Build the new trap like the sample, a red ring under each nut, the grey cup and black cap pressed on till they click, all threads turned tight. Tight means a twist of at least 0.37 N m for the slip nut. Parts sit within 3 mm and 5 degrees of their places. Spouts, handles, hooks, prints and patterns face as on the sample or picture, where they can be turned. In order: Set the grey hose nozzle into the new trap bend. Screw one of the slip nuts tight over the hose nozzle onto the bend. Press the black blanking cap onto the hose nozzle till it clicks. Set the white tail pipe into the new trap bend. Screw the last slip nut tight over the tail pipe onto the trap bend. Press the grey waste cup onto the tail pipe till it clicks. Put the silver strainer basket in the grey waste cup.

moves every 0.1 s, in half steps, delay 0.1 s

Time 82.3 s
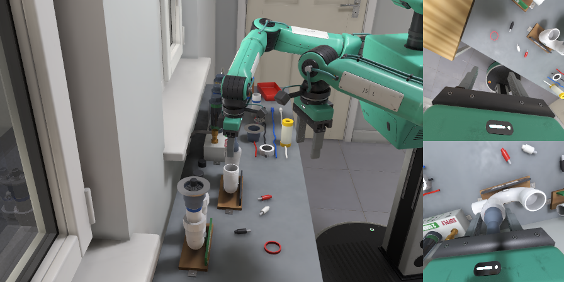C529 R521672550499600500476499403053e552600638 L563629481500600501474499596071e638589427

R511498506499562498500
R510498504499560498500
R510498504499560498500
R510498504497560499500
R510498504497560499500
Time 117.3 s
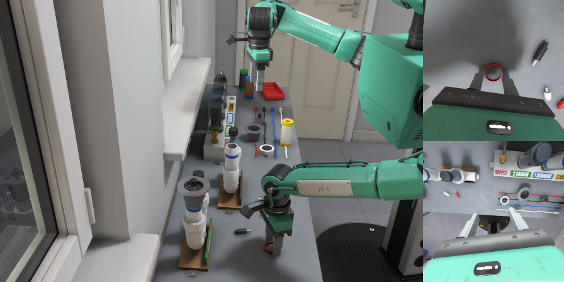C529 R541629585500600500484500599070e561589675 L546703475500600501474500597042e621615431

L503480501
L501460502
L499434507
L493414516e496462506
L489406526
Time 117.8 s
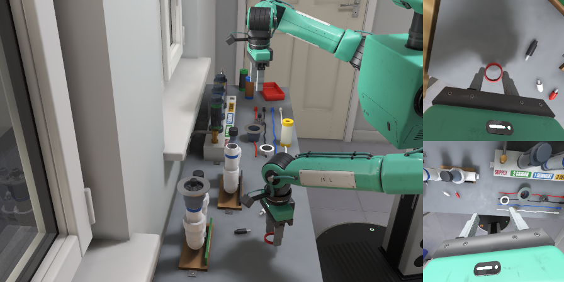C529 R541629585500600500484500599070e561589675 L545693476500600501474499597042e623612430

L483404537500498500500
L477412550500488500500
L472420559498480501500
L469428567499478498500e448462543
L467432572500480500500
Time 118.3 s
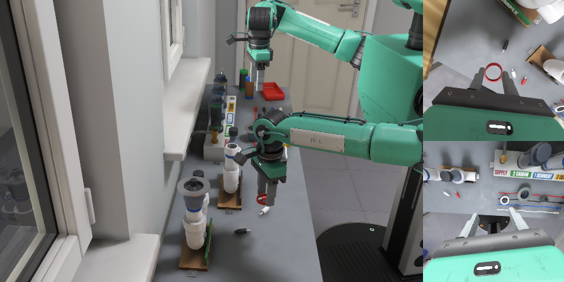C529 R541629585500600500484500599070e561589675 L539669488500600500464500593042e617602435

L466434575500482500500
L465436573500484500500
L465436573500484500500
L465436573501482502500e452466561
L465434573499482503500e454462567
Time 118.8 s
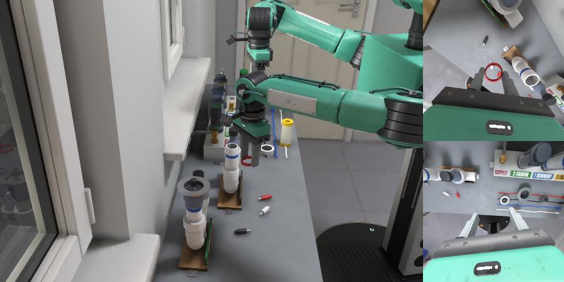C529 R541629585500600500484500599070e561589675 L529651508501600500449500586042e603593448

L467438572500482500500e457468568
L471452566500484500500e459478564
L473472556501484502500e467488552
L482506540501490502500
L489534526
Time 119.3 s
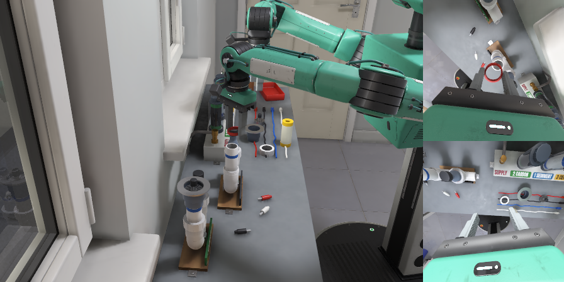C529 R541629585500600500484500599070e561589675 L521639526500600500436500577042e593584465

L496542512
L502536504
L502520499
hold
hold
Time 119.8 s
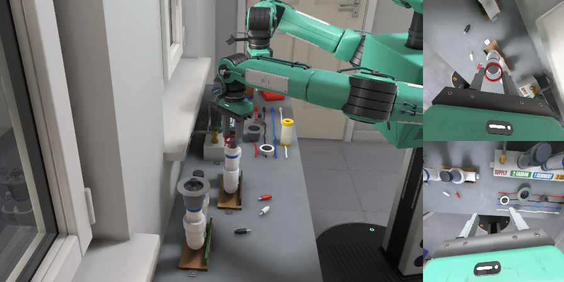C529 R541629585500600500484500599070e561589675 L519648528500600500436500576042e590589467

hold
hold
hold
L504498498
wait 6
L502508499
L502516499
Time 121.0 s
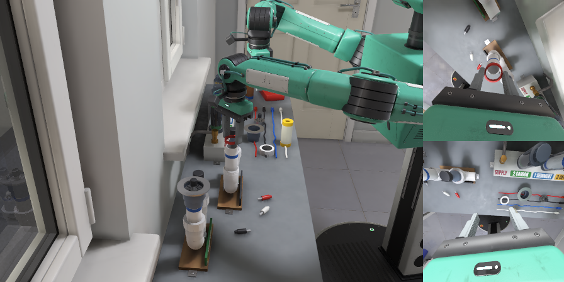C529 R541629585500600500484500599070e561589675 L519648528500600500436500576042e590589467

L502518499
L502514499
hold
hold
hold
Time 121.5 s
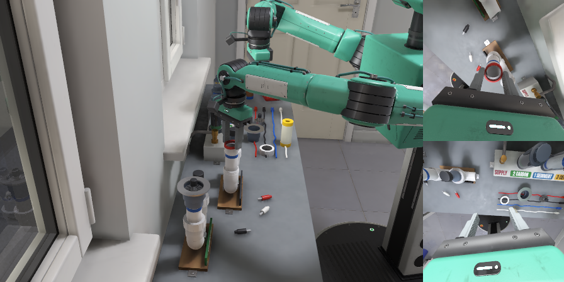C529 R541629585500600500484500599070e561589675 L519652528500600500436500576042e589591466

L502498499498500501520
hold
hold
hold
hold
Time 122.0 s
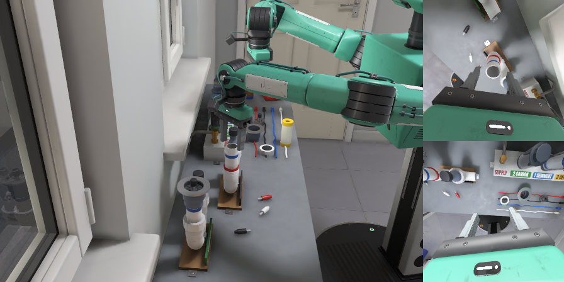C529 R541629585500600500484500599070e561589675 L519652528500600499436500576062e589590466

hold
hold
hold
hold
hold
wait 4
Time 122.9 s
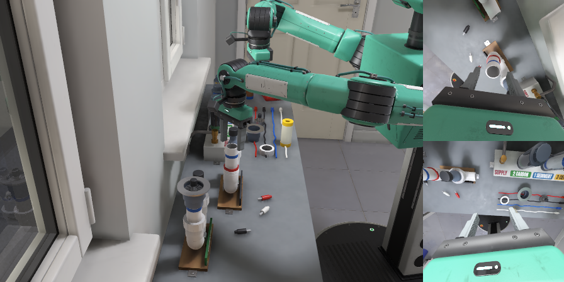C529 R541629585500600500484500599070e561589675 L519652528500600499436500576062e589590466

hold
hold
hold
hold
hold
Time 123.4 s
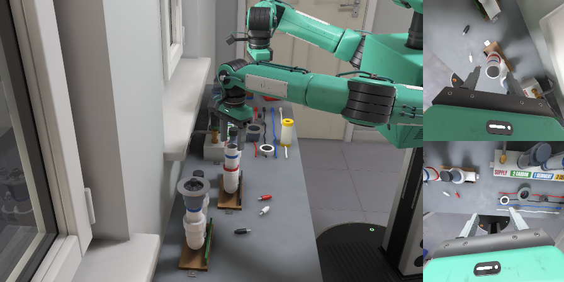C529 R541629585500600500484500599070e561589675 L519652528500600499436500576062e589590466

hold
hold
R508514508500498500507 L506482498e502490504
R515536515500496500500 L510466494e508482499
R525558524500494500500 L522460480500506500500
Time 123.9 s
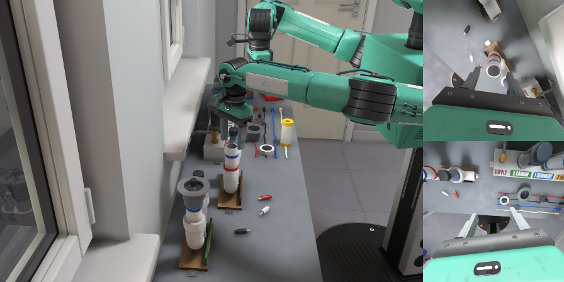C529 R542631586500600500483500598077e561590675 L520650527500600500436500576062e590589466

R532576530500492500500 L536464466502512499509
R535588533500490500500 L551468446502518499500
R536590535500490500500 L563470433500522500500
R537590537500490500500e513544542 L568472429500522500500e560492436
R537592537500490500500e514540540 L569472431499522498500
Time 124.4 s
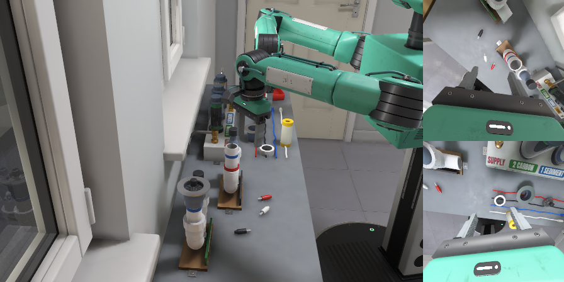C529 R550654595500600500474500597077e563601686 L532641514499600500448500585071e600586454

R533594534500490500500 L569472431499524498500
R529596529499490498500 L569472431499524498500
R522594521499492498500 L568474429499522498500
R514588514 L566474429502522499500
R508568508 L565474432502522499500
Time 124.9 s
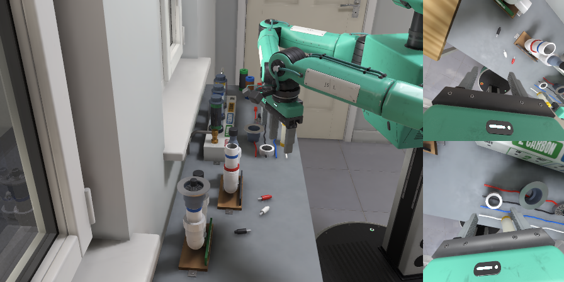C529 R557681603500600500466500594077e566614694 L551634494500600500468500595071e620587437

R503544503 L559476439499520498500e564510465
R501522502 L546480455499516498500
L530486473499510498500
L516494487
hold
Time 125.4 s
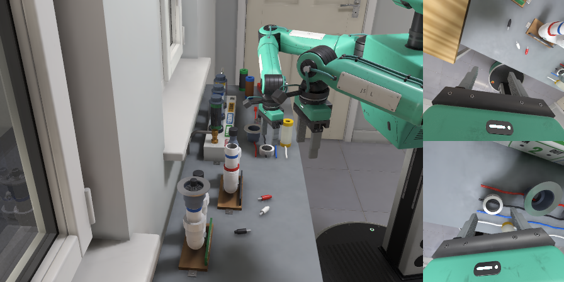C529 R557690603500600500467500594077e566620695 L563629482500600500482500598071e636591428

R503498501
hold
hold
hold
R502498499
R501500497
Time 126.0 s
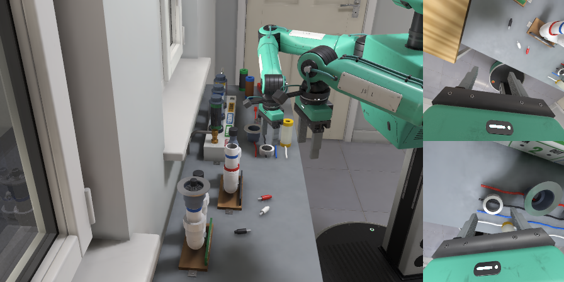C529 R557689603500600500466500594077e566620695 L563629481501600500482500598071e637591427

hold
hold
hold
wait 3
R499508503
R496522502e497506493
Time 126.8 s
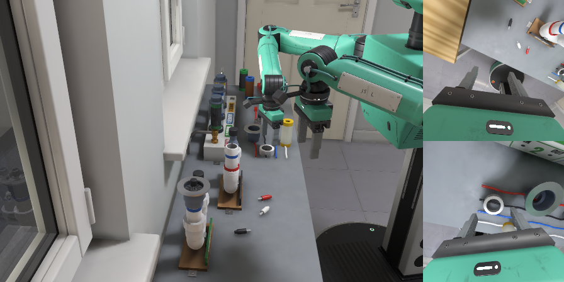C529 R557690603500600500466500594077e566620694 L563629481501600500482500598071e637591427

R496534500501500502500
R496542502
R499536503
R501524502
R503512501
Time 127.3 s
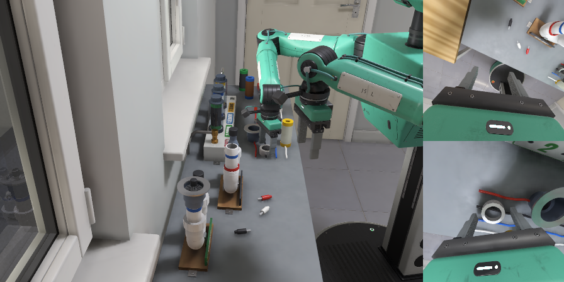C529 R556699603500600500467499594077e566624693 L563629481501600500482500598071e637590427

hold
hold
R500498500498500501463
hold
R503498501
hold
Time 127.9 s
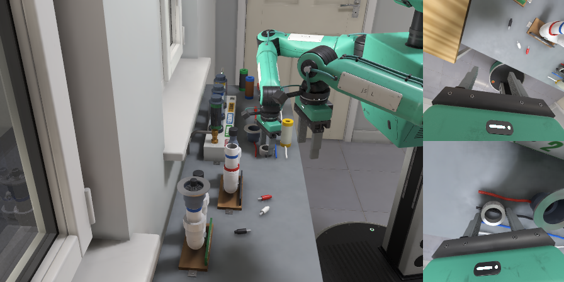C529 R556700603500600500467500594053e566625693 L563629481500600500482500598071e637590427

R501488502
R501472502
R502448499
R500422496
R495406489
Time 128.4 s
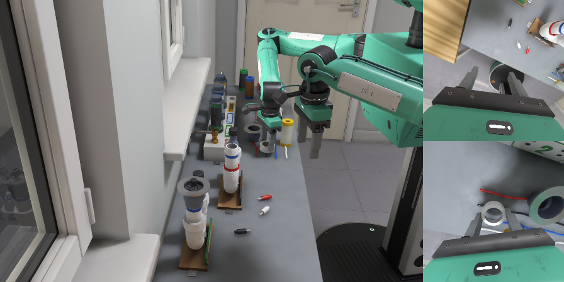C529 R556694603499600500467500594053e566622694 L563629481501600500482500598071e637590427

R490402480
R486402471e484450467
R482406462e481448458
R478412451500498500500
R472420442500492500500
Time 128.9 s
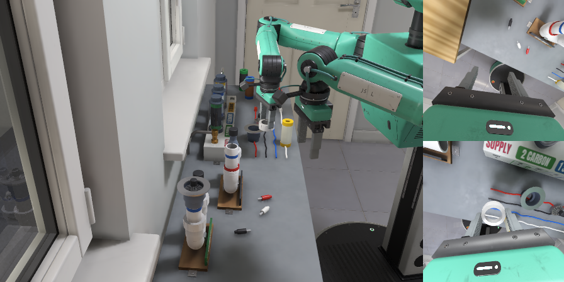C529 R553668596500600500466500594053e563609689 L563629481501600500482500598071e637590427

R469430435500486500500
R466440428501482502500
R463448420501480502500
R459456417498482501500
R459462415498484501500e482480410
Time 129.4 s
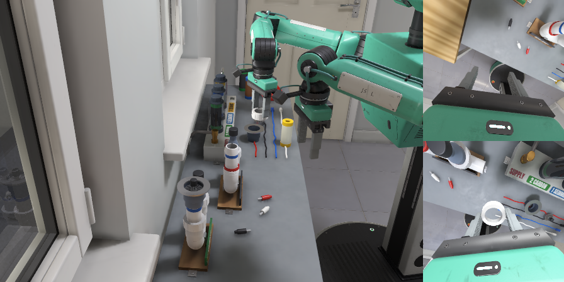C529 R544650577500600501454499589053e556600669 L563629481501600500482500598071e637590427

R459468415499486503500
R458468414499486503500
R458470414499486503500
R458470414501484502500
R458470414501484502500
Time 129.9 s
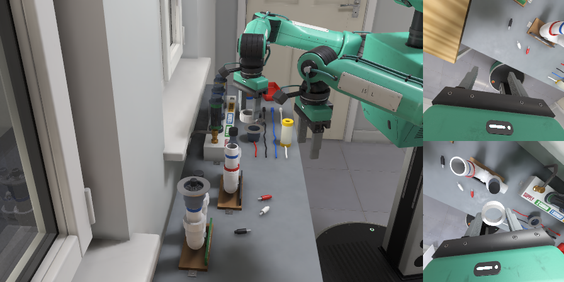C529 R532640552500600500442500581053e553596643 L563629481501600500482500598071e637590427

R459474417499486503500
R461484421499484503500
R467506436498486501500
R477536455
R486552477
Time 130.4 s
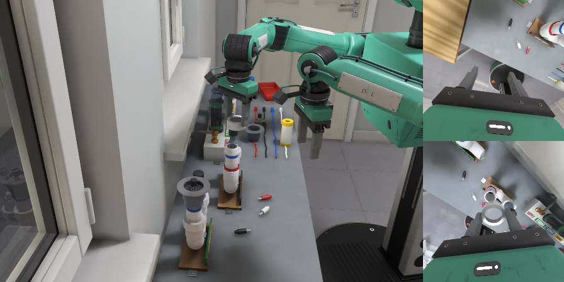C529 R521636529501600500430500572053e556595615 L563629481500600500482500598071e637590427

R493548494499500503500
R499528503
R503510503
R503500503
hold
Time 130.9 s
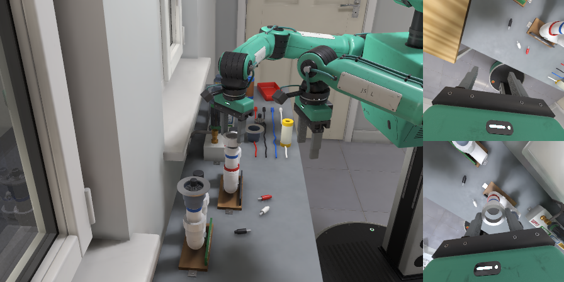C529 R519646526500600500430500571053e556600612 L563629481501600500482500598071e637590427

hold
hold
R502498504
R502498506
hold
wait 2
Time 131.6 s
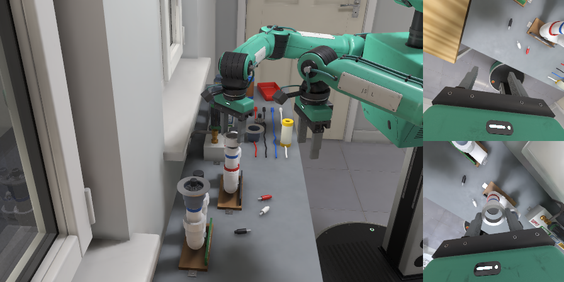C529 R519646526500600500430500571053e556600612 L563629481501600500482500598071e637590427

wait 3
R502514504
R503534501
R503550501
R503556501
R502552504
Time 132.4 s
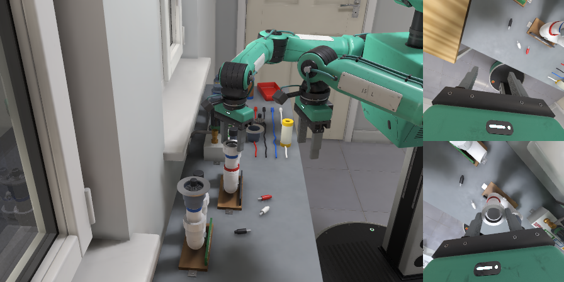C529 R519655526500600500430500571053e555604613 L563629481500600500482500598071e637590427

R503544503
R504532505
R503524503
R503516503
R503510503
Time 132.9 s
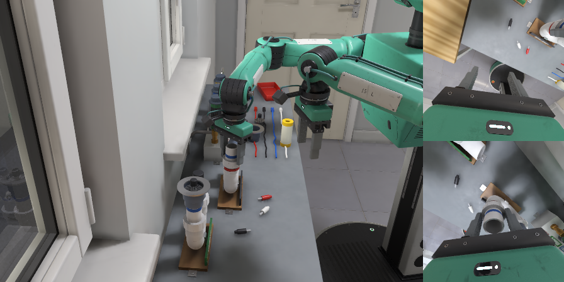C529 R520665526500600500430500571053e554610614 L563629481500600500482500598071e637590427

R502504504
hold
hold
R501500502
R500504500
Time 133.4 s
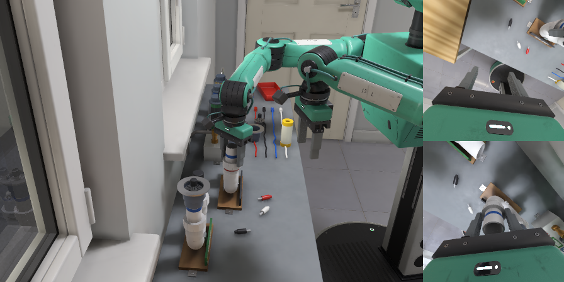C529 R519667526500600500430500571053e554611614 L563629481500600500482500598071e637590427

R501506502
R501506502
hold
hold
hold
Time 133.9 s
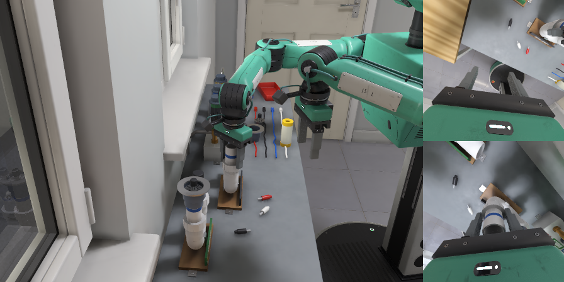C529 R519668526500600500430500571053e554612613 L563629481500600500482500598071e637590427

hold
R503504501
R503508503
R502506504
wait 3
R503504501500544500500
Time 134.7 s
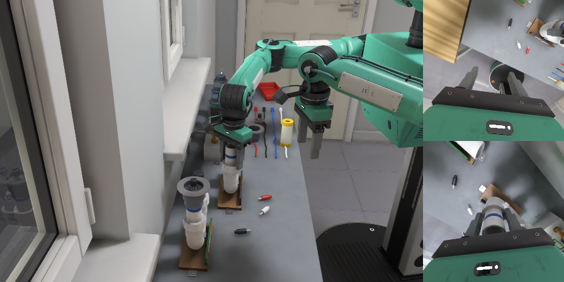C529 R519669526500600500430500572053e554612613 L563629481500600500482500598071e637590427

R503504501500588500500
R503504501498604501500
R503504501499606503500e502498499
R503504503499606503500
R503506501498606501500
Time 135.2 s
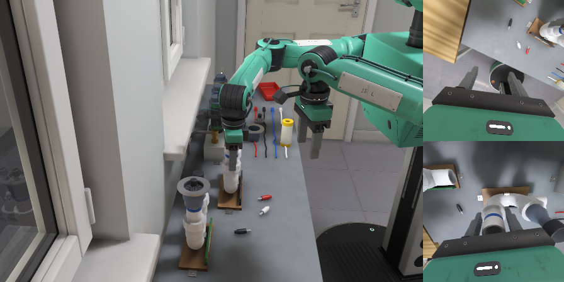C529 R519669526500600500505500600053e554611613 L563629481500600500482500598071e637590427

R503506501498606501500
R503506503501606502500
R502506504501608502500
R503506503500608500500e502494490
R503506503500606500500
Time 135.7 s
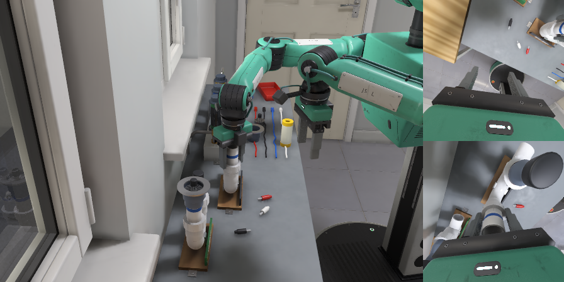C529 R519669526500600500587500549053e554610613 L563629481500600500482500598071e637590427

R503506503500606500500
R503506503500606500500
R503506503502606499500
R503504503502606499500
R503504503500606500500
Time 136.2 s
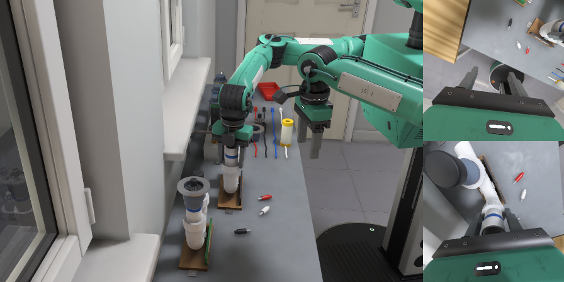C529 R519669526500600500588500453053e555608613 L563629481500600500482500598071e637590427

R503504503500606500500
R503504503500608500500
R503504503500608500500
R503504503500606500500
R503504503500606500500
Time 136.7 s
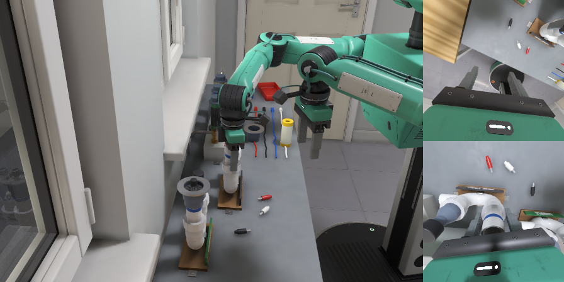C529 R519669526500600500508500400053e555606613 L563629481500600500482500598071e637590427

R503504503500606500500
R503504503500606500500
R503504503501606502500
R502504504501606502500
R502504504501606502500
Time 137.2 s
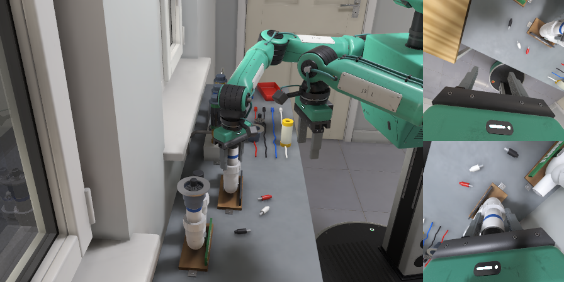C529 R519669526500600500420500439053e556604612 L563629481500600500482500598071e637590427

R502504504499606503500
R502502504499600503500
R502502504501562502500
R502502504501522502500
hold
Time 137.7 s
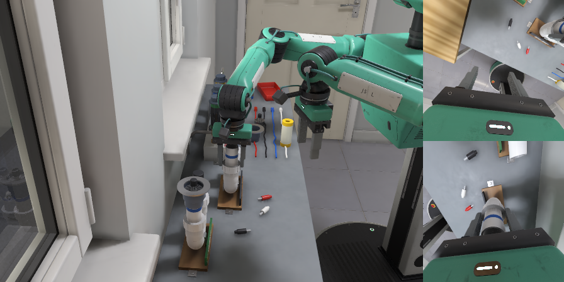C529 R519670526501600500401501512053e556602612 L563629481500600500482500598071e637590427

hold
R501498502500500500500
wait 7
R501498502500500500510
R503500503500500500508
R503502503501490502500
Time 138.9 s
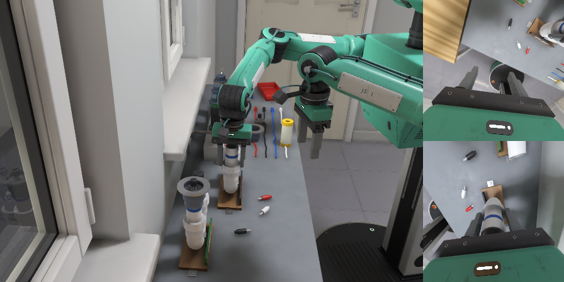C529 R519670526501600500401501513062e556602611 L563629481500600500482500598071e637590427

R502502504501452502500
R502498504500414500500
R503496503500396500500
R503498503500392500500
R502500504500390500500
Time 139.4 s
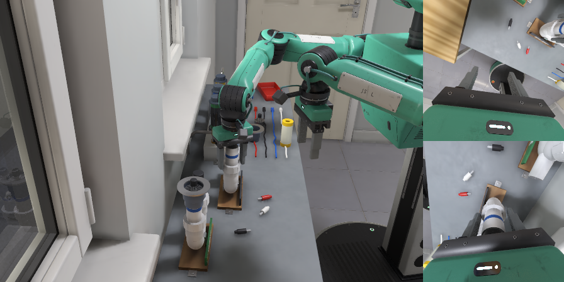C529 R519670526500600500414500449061e556604612 L563629481501600500482500598071e637590427

R501498502499392498500
R503496501500392500500
R503498501500392500500
R503498503500390500500
R502498504500392500500
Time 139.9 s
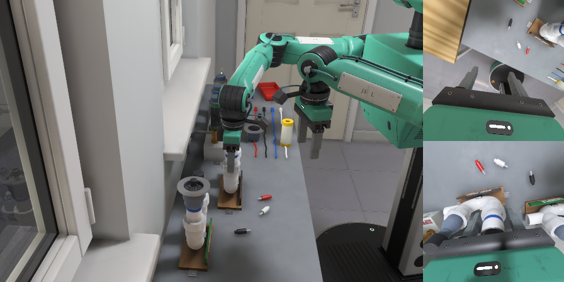C529 R519670526500600500500500400061e555607613 L563629481500600500482500598071e637590427

R501498502500392500500
R503498501500392500500
R503496501500392500500
R502496504500392500500
R502498504502392499500
